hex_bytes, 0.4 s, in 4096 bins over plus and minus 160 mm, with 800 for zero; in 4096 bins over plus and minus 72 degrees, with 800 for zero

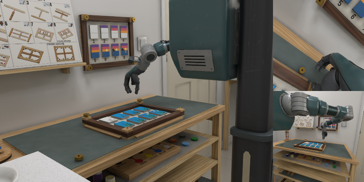R -30 250 1287, 0 100 0, -72 0 70, 35, tips 15 22 124, 23 72 126, 6 72 126, -10 40 66, -22 39 59. Base. Camera 357, -1 19 98, 100 4 0

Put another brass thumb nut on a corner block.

87E86F80A8068044B5A28800800800800800800800800800800800800800800800800800800
